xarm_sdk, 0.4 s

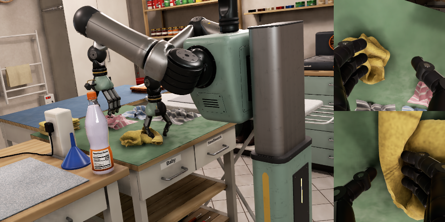R 477 -36 881, 1 1 -100, 60 80 1, 36, tips 0 -28 145, 23 26 146, 0 26 146, -23 26 146. L 598 136 1022, 0 0 -100, 99 16 0, 66, tips 0 43 145, 23 -41 147, 0 -41 147, -23 -41 147. Base. Camera -607 1011 1347, 68 -70 -24, -73 -67 -10
right.set_servo_cartesian([477.5, -36.5, 880.5, 179.2, 0.0, 142.9])
right.set_gripper_position(243)
right.move_thumb(0.0, -28.2, 144.8)
right.move_index(23.0, 25.6, 146.3)
right.move_middle(0.0, 25.5, 146.3)
right.move_ring(-23.0, 25.6, 146.3)
left.set_servo_cartesian([598.5, 136.1, 1021.7, -179.8, -0.1, 99.5])
left.set_gripper_position(445)
left.move_thumb(0.0, 42.9, 144.8)
left.move_index(23.0, -40.8, 146.8)
left.move_middle(0.0, -40.8, 146.8)
left.move_ring(-23.0, -40.8, 146.8)
base.move(0.0, 0.0, 0.0)

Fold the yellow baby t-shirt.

right.set_servo_cartesian([476.9, -36.9, 878.6, 179.6, -0.1, 142.9])
right.set_gripper_position(154)
right.move_thumb(0.0, -21.5, 144.8)
right.move_index(23.0, 19.2, 146.2)
right.move_middle(0.0, 19.2, 146.2)
right.move_ring(-23.0, 19.3, 146.2)
left.set_servo_cartesian([598.6, 136.1, 1021.7, -179.8, -0.1, 99.5])
left.set_gripper_position(446)
left.move_thumb(0.0, 43.3, 145.0)
left.move_index(23.0, -41.1, 146.9)
left.move_middle(0.0, -41.1, 146.9)
left.move_ring(-23.0, -41.1, 146.9)
